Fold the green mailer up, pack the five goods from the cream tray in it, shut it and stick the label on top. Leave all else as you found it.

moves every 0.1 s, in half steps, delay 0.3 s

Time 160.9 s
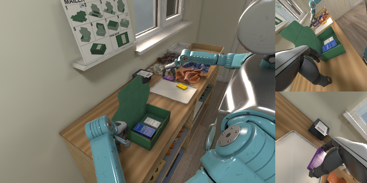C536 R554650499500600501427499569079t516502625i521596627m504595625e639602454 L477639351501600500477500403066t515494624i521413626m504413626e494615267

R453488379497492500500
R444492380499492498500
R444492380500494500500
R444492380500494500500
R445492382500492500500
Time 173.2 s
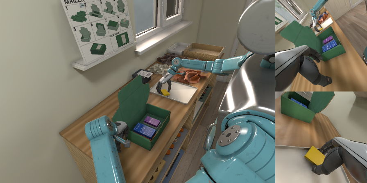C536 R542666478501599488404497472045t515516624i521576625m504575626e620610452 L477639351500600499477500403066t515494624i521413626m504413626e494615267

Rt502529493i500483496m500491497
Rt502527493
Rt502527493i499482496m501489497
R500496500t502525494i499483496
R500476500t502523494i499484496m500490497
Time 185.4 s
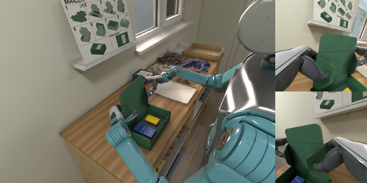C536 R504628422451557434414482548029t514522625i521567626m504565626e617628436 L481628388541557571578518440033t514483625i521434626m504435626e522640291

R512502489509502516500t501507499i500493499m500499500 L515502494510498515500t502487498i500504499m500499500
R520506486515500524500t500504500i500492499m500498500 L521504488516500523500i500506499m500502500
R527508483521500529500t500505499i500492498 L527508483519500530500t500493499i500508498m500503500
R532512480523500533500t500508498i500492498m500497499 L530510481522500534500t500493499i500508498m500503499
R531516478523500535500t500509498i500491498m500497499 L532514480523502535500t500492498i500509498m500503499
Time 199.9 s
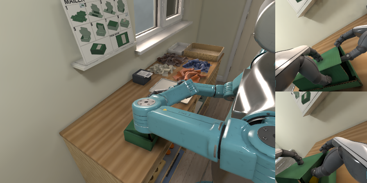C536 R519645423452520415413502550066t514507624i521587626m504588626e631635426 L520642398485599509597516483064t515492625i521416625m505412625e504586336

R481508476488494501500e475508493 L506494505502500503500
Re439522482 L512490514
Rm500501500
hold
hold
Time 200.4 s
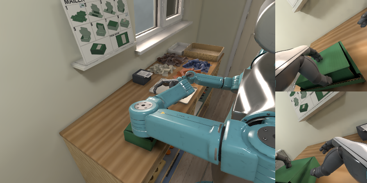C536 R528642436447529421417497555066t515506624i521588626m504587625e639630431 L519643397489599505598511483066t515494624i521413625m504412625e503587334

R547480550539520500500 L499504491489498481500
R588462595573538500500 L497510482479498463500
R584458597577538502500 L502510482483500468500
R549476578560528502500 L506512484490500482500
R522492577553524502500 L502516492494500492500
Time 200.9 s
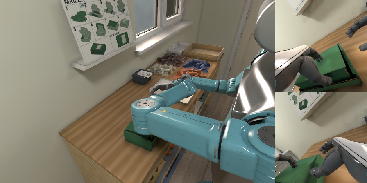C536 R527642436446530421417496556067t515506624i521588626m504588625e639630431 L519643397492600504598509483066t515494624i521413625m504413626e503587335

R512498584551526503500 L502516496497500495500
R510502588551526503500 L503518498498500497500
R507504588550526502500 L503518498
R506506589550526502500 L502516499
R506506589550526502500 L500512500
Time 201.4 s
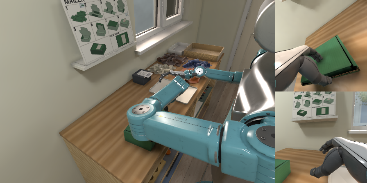C536 R540638461429562467435459564067t515506624i521588626m504588625e656621435 L520646394508600495598491483067t515494624i521413625m504412625e501589331

R506506589550526502500
R502510587550526502500 L500508500
R487518582547524501500
R467528579543522502500
R441544573536520502500
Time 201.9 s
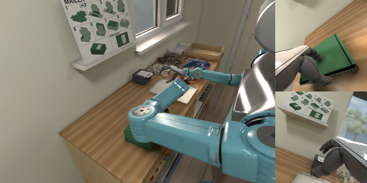C536 R541639486425565514450430551067t515506624i521588626m504588625e652625433 L521648394508600495598491483066t515494624i521412625m504413626e501590331

R427552563530516501500
R446534535519510499500
R477512513
hold
Li501499500m500499499
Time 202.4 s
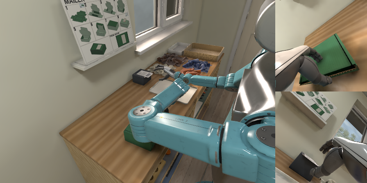C536 R531647507429551548459414531067t515506624i521588626m504588625e632627437 L521648394507600495598492483066t515494624i521413625m504413626e502590331

hold
hold
R492508506t500503500i500499500m500497500 L499494498
R481516511t500508500i500493500m500492500 L499478498i501500501m500500501e494480502
R471518518t500512500i500490500m500488500 L498456501e491462504
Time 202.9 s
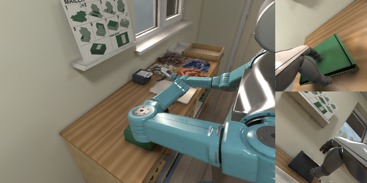C536 R528648509431550551459414529067t515506624i521588626m504588625e627626437 L521648394508600495598492483067t515494624i521413625m504412625e502590331

R467512523t500511500i500489500m500488500 L501448502e492448506
R468506524t500510500i500489500m500488500 L500462500i499500500e496460505
R472502522t500510500i500489500m500495500
R480502514t500504500i500494500m500494500
Rt500503500i500496500
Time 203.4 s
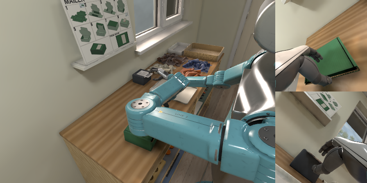C536 R522651513430550551459413529044t515517624i521577626m504575626e619624440 L521640394509600495598491483067t515494624i522412626m504412626e500583332

R500500500i500497499m500498499
Rt500507498i500493498m500497499
Rt500501500i500498500m500499500
Rt500504500i500497500m500496500 L492498496500514500500t500495500i500504500m500506500
Ri500498501m500496501 L476496487503538501500t500489500i500509500m500511500
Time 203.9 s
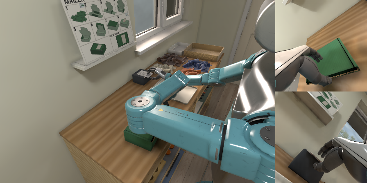C536 R519651515431550551459414529027t515525624i521566625m504568625e611620441 L521639393509599495598490483067t515494624i521412626m504412626e500581332

Rt500504500i500496500m500495500 L464494479503554501500t500489500i500510500m500512500
Rt500504500i500496500m500495500 L458492475503560501500t500489500i500510500m500512500
Rt500504500i500495500m500494500 L458492475503562501500t500491500i500507500m500506500e457478413
Rt500504500i500495500m500495500 L458494475503562501500t500498500i500506500m500506500e463478411
Rt500504500i500495500m500495500 L458492475503562501500t500497500i500505500e470482411
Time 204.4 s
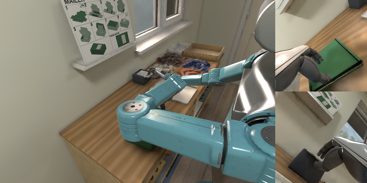C536 R519651515431550551459414530017t515530624i521562625m504562625e611620441 L514638390506600493587491451045t515483625i521422626m504424626e492578320

Rt500504500i500495500m500494500 L460492474503562501500i500503499m500502499e477484414
Rt500504500i500495500m500495500 L461492476503562501500t500494499i500505499m500503499e483484419
Rt500504500i500495500m500495500 L461494476502562499500t500499500i500502500m500500499e488484423
Rt499504500i500496500m500499500 L467494481502548499500t500499500i501500500m500499500e494488446
Rt499505500i500499500e500490510 L482498491503524501500i500499500e498494472
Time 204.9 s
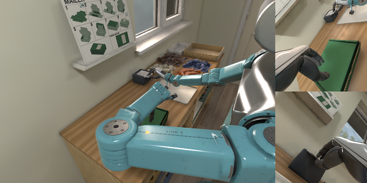C536 R519651515430550551459414529005t516535624i521555626m504555626e611620441 L505636384502600493552493415033t515478625i521429625m504430625e486574302

Rt500504499i500497499m501497499e500484514
Rt501507497i499493497m501495497e500482514
Rt501511496i499490496m501493497e500484514 L500500500499500498500
Rt501512495e500484514
Rt501512496e499484513
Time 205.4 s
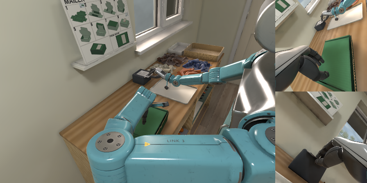C536 R519651515430550551459414530002t515537625i521553626m504554626e612618442 L499635381500600495527495404032t515476624i521430625m504430625e485572291

R502500499 L491498497500514500500
R505494497t501510497 L475498485500538500500
R513482491501500502500 L462496477503554501500
R525466483503500505500e561500514 L460492474506560501500
R541452472506500508500 L469492480506550501500
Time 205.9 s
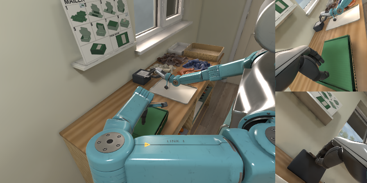C536 R519650515430550552460413529000t516539624i521552626m505552626e612615446 L498635380500600494519494402032t515476624i521430625m504430625e485571290

R549442466507500510500 L484494491503526501500
R548438464508500512500
R547432465509498513500
R529444443507498510500
R500472405503496505500e541504489
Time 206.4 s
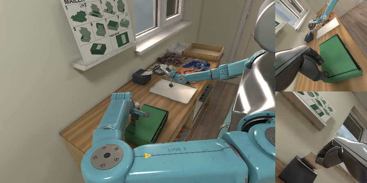C536 R528640509428544554465410526000t516539624i521550625m505551625e629615448 L491634376499600498482497402032t515476624i521430625m504430625e485571283

R479492376502496503500e521520481
R473498366502494503500
R473500366
R474500367501496502500
R473498366501494502500
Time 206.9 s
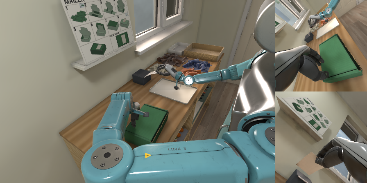C536 R530630487424537554470407522000t516539624i521550625m505551625e642615446 L491634376499600497482497402032t515476624i521430625m504430625e485571283

R473498366501494502500e479540463
R473500366500494500500
R474500367500494500500
R473500366501494502500
R473498366501494502500
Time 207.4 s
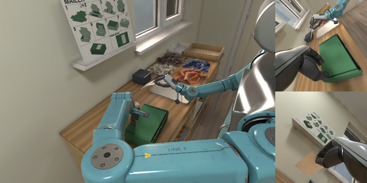C536 R523630451422536551470407520000t516539624i521550625m505551625e640626437 L491634376498600497482497402032t515476624i521430625m504430625e485571283

R473498366501494502500
R475500366e455534431
R475500366501494502500
R473498366
R479500396500496500500
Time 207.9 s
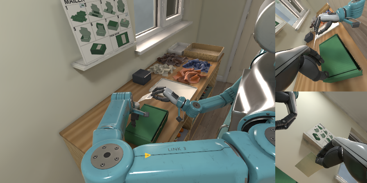C536 R516630416419535547470406518000t516539624i521550625m505551625e631638421 L491634376498600497482497402032t515476624i521430625m504430625e484571283

R490498446
hold
hold
R501502502500498500500
R500500500
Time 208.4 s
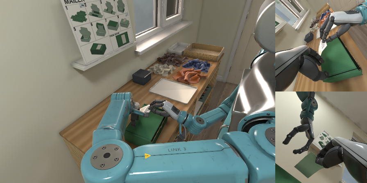C536 R512629391418534546470406516000t516539624i521550625m505550625e621643404 L491634376498600497482497402032t515476624i521430625m504430625e485571283

R500506500499500498500 L502502503
R508534497493500490500m500498499 L510508518498502501500
R514564493489502481500 L520514535
R516568491488502479500e519504489 L533520558
R514554493490500482500 L539526570
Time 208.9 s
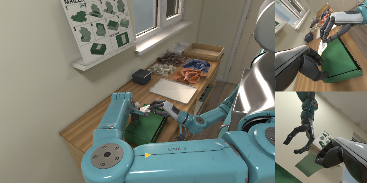C536 R512632391419537544467407518000t516539624i521550625m505551625e622644403 L492635377498600497482497402032t515476624i521430625m504430625e484571285

R509538496493500486500 L534538564e508516568
R505526497495500489500 L524546544e508520550
L512546521e507522527
R500504500 L505542507
L501532502
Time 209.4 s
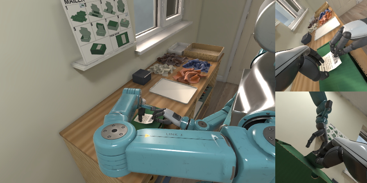C536 R516645390425552541454415525000t516539624i521550625m505551625e626644401 L500643392498600496481496402032t515476624i521430625m504430625e486575301

L502526499
L498524497
L498528494i500497501m500500501
L498528494i501496502
Li501494503m500498502
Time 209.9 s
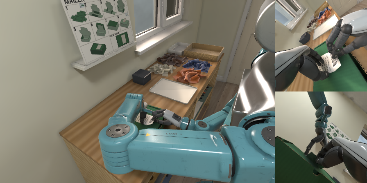C536 R516646390426553541454415525000t516539624i521550625m505551625e626644401 L500649393498600498481498402030t515476624i521433624m504431624e486579303

Li501493503m500497502
Li501491503m500496502
hold
Rt501505498i500497499m500499499 Li500489502m500495502
Rt501500500i500499500m500499500 Li500488502
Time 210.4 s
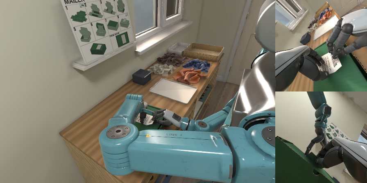C536 R516646390426553541454415525000t516539624i521550625m505551625e626644401 L500649394498600500481499402028t515476624i521435624m504432625e487580303

Rt500499500i500501500m500501500 Lm500495502
Rt500498500i500502500m500502500 Li500487503m500494502
Rt500498500i500503500m500503500 Li500487503
Rt500498500i500504500m500504500 Li500486503
Rt500491500i500511500m500511500 Li500485502m499495502
Rt500490500
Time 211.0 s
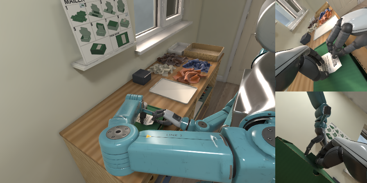C536 R516646389426553541454415525000t516537624i521551625m505552625e626644401 L500649393498600500481499402029t515476624i521434625m504431625e486580302

Rt500490499 Li501484502
Rt500494499 Li501483502
hold
Rt499497500 Li501482502
Rt499498500 Li501482502
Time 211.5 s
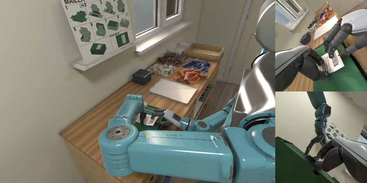C536 R516646389426553541454415525021t516527624i521562625m505563625e626644401 L500649393498600500481499402030t515476624i521433625m504430625e486580302

R500502500 Li501481502
R504502499500492500500t499499501 Lm500496501
R512502499501476502500 Li501480501
R522500497499464503500t499500501
R531500493499462503500 Li501480501m500497501
R535498490501462504500t499501500 Li501481502
R532498490501460502500t500503500 Li501483502m500498502
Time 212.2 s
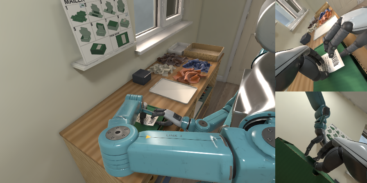C536 R516646389421551534453414520022t516526624i521563625m505564625e630642409 L500649393499600500481499402031t515476624i521432625m504429625e486579302

R532498490499460498500t501504500
R534498489498462497500 Li501484502
R530496491499462496500 Lm500499501
R525496495499462496500 Li501486501
R518498497501470497500
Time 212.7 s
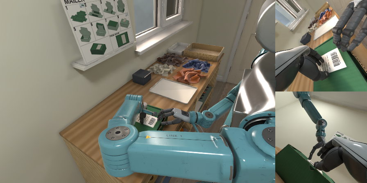C536 R525645385414550507450414504020t515528625i521563625m505564625e638636422 L500649393498600500481500402033t515476624i521428625m504429625e486580302

R507500500501484497500
Li500487502
hold
Lm500499501
Li501488501
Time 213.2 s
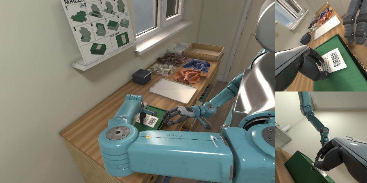C536 R531644382417553484448415490019t515530625i521563625m505564625e642628434 L500649393498600500481500402033t515476624i521428625m504429625e486580302

Li501488501
hold
R495502503 Lm499500500
Li501489501
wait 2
R509492548501490497500 L494524502
R518482592502480492500e520416581 L488518511i501490501
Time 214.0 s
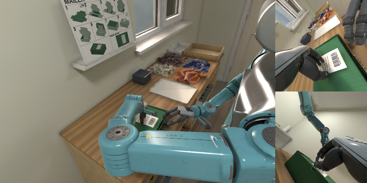C536 R531644382417553484448415490019t515530625i521563625m505564625e641628434 L500648393498600500481500402032t515476624i521429626m504430626e486580302

R515478616504476488500e515390592 L489518527m501500500
R507480612505478482500e503386581 L501518536
R500484602508484477500e496394564 L519518516
R496486593509488474500e490406548 L536516492i500491502m500498501
R494486587509490474500e481408540 L549516476
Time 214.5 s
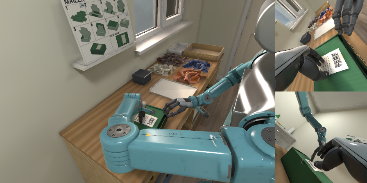C536 R533641397422557476446418482019t515530625i521563625m505564625e644614446 L499649396499600499481498402032t515476624i522429625m504431625e487580305

R494486582508490477500e474410533 L549518473i501496501
R493486581508490477500e469412526 L547518473494502499500i501500501
R489486583510490476500e463416521 L544516469m500501499
R491486592511490473500e460416516 L550516463i502505500
R492488583509490474500e458428510 L544516458
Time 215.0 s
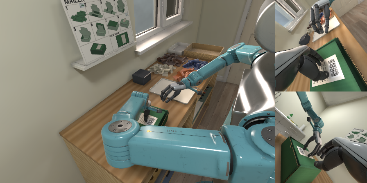C536 R533638421438574473433433469019t515530625i521563625m505564625e641589459 L506649396498600499482499402037t515476624i520420627m504429626e487579306

R498492550506494484500 L519514453i502508499
R499498516 L492514450i501511499
L477512450i500513499e493490459
L467512462i499515498e496488469
L452512490i499515497e498488490
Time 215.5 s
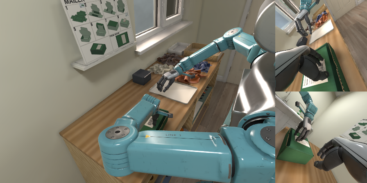C536 R532635440456586475425449458019t515530625i521563625m505564625e632571463 L516649389499600499481499402037t515476624i522419627m504431625e486580301

L440512512i499513497e501492512
L437510524i499508498m500499501
L437508532i499504499m500497502
L436508534i499502499m500496502
L447508529i499500500m500494503
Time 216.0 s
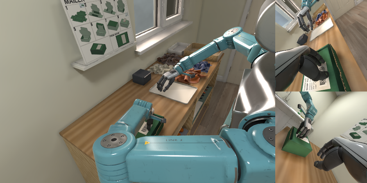C536 R532635440456586476424450458019t515530625i521563625m505564625e631571463 L507650384499600498481498402028t515477624i522434624m504433624e485577295

L466508511i499497501
L483508497t499499500i500494502m499493503
Li500494501m499492503
hold
hold
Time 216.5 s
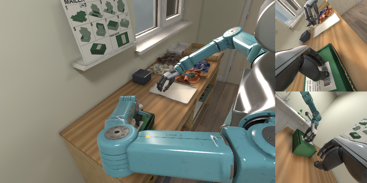C536 R532635440456586476424450458019t515530625i521563625m505564625e631570463 L494649391499600497480497402027t516476624i521436624m505433624e486578301

Li500497501m499493503
Lt500501500
hold
L494510499
R500500500 Lm498493503
hold
Lm499493502
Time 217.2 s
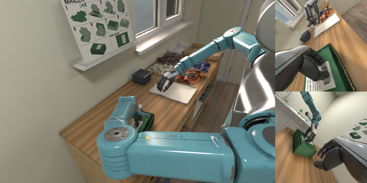C536 R532635440456586476424450458019t515530625i521563625m505564625e631571463 L494649390498600498480497402031t515476624i521430626m504431625e486578300

R498502501
hold
L496508498m499493503
L497490495
L499464491
L499440467i500501500m500498501e491460462
L498432433m501504498e490452426
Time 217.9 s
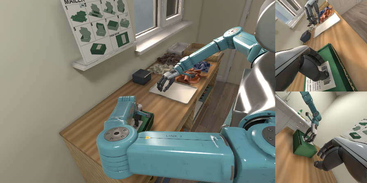C536 R533635440456586476424450458019t515530625i521563625m505564625e632570463 L494649390498600497481497402032t515477624i521429626m504429626e486578300

L498440409m501506498e495460406
L499450401m501505498
L501460397
L504468393
L504470390
